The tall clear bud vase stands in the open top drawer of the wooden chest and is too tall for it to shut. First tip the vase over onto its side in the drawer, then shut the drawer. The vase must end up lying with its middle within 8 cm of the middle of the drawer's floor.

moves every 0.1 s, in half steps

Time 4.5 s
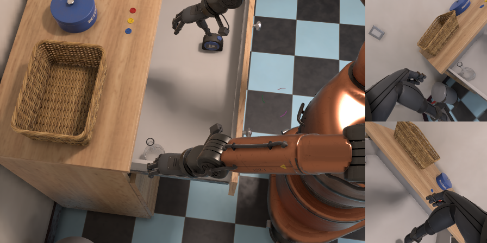C568 R494779433501600500401501514081t513490603i518589604m503590605r489590602e572677423 L483760323501600500599499486081t513510603i518411604m503411605r489410602e568671302

hold
R498504492498500501500
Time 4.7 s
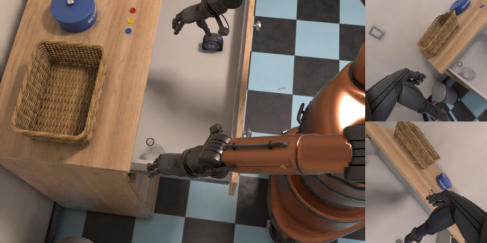C568 R494779433501600500401501514081t513490603i518589604m503590605r489590602e572677423 L483760323501600500599499486081t513510603i518411604m503411605r489410602e568671302

R492510479492502502500
R485520463487504504500 L500498500
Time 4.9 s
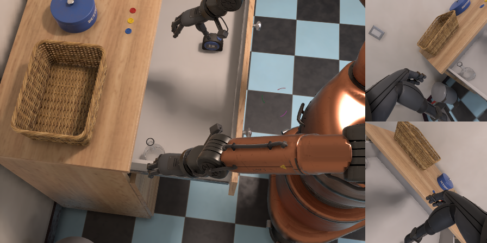C568 R493780429500600496401500515081t513490603i518589604m503590605r489590602e571678424 L483760323501600500599499486081t513510603i518411604m503411605r489410602e568671302

R480530448483506506500
R476542436480508505500
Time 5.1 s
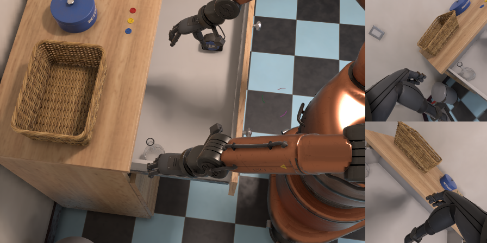C568 R491784423498599490401499517081t513490603i518589604m503590605r489590602e569681424 L483760323501600500599499486081t513510603i518411604m503411605r489410602e568671302

R472548427477508507500
R470554423475508508500
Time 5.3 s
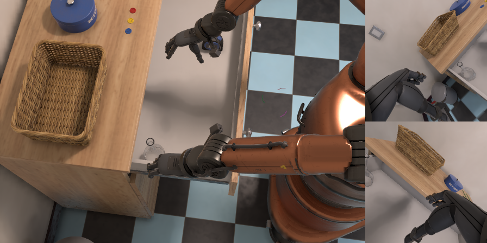C568 R488788417496598483402499519081t513490603i518589604m503590605r489590602e564685425 L483760323501600500599499486081t513510603i518411604m503411605r489410602e568671302

R471556425475508508500
R469558426475508508500
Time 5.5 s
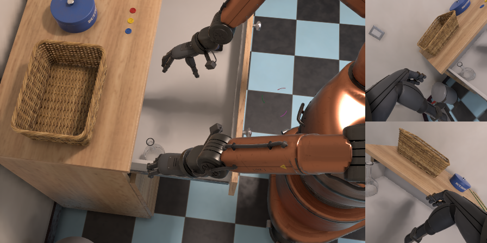C568 R484796406492596472403498523081t513490603i518589604m503590605r489590602e560691426 L483760323501600500599499486081t513510603i518411604m503411605r489410602e568671302

R471560425475508508500
R472560427475508508500
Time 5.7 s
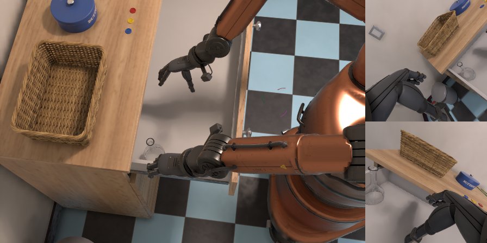C568 R481803398488592463404498526081t513490603i518589604m503590605r489590602e555699427 L483760323501600500599499486081t513510603i518411604m503411605r489410602e568671302

R472560427473510508500
R473560429471510509500
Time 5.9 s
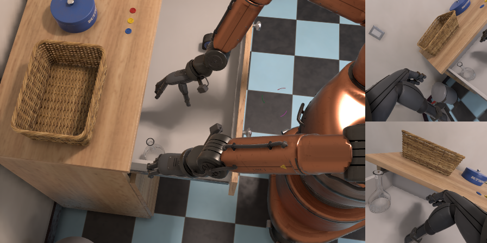C568 R478809389484588455405499530081t513490603i518589604m503590605r489590602e551707427 L483760323501600500599499486081t513510603i518411604m503411605r489410602e568671302

R471560430469510510500
R474554437469510510500
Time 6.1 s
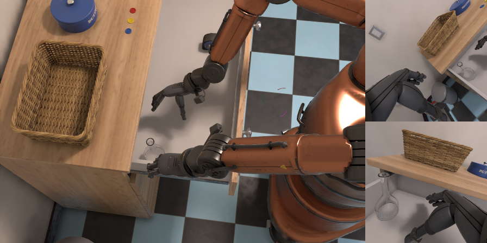C568 R474816381480581446406499534081t513490603i518589604m503590605r489590602e548718429 L483760323501600500599499486081t513510603i518411604m503411605r489410602e568671302

R480544450473510508500
R485530465479508508500
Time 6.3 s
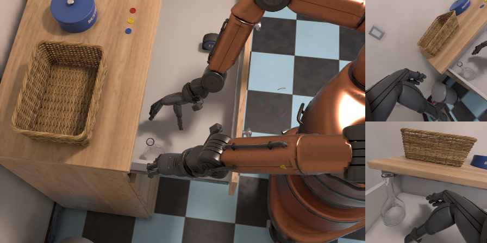C568 R472820376475575439407500537081t513490603i518589604m503590605r489590602e546728430 L483760323501600500599499486081t513510603i518411604m503411605r489410602e568671302

R491518477485506505500
R497508488491502504500
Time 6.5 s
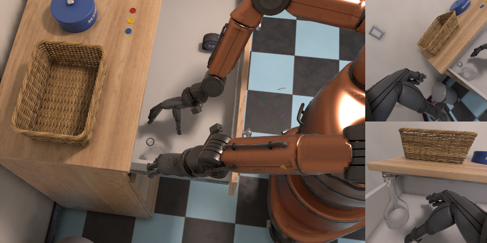C568 R471821374473572436408500539081t513490603i518589604m503590605r489590602e546733430 L483760323501600500599499486081t513510603i518411604m503411605r489410602e568671302

R499504494495500503500
R500502496
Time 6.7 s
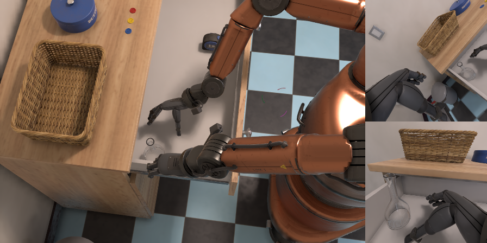C568 R471822373472571435408500539081t513490603i518589604m503590605r489590602e546735431 L483760323501600500599499486081t513510603i518411604m503411605r489410602e568671302

hold
hold
hold
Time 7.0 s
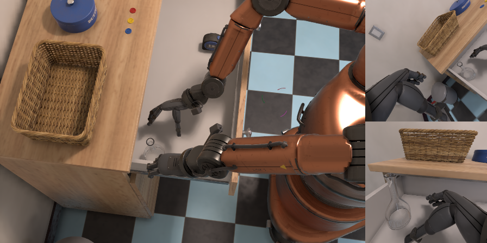C568 R471822373472571435408500539081t513490603i518589604m503590605r489590602e546736431 L483760323501600500599499486081t513510603i518411604m503411605r489410602e568671302

R493506486
R485516468
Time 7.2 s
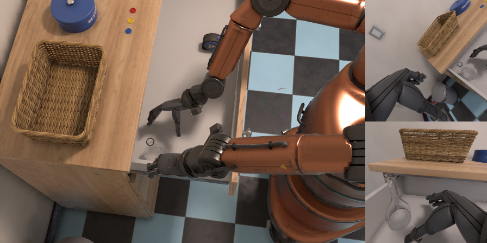C568 R471822372472571435408500539081t513490603i518589604m503590605r489590602e545736430 L483760323501600500599499486081t513510603i518411604m503411605r489410602e568671302

R479524450
R475528443
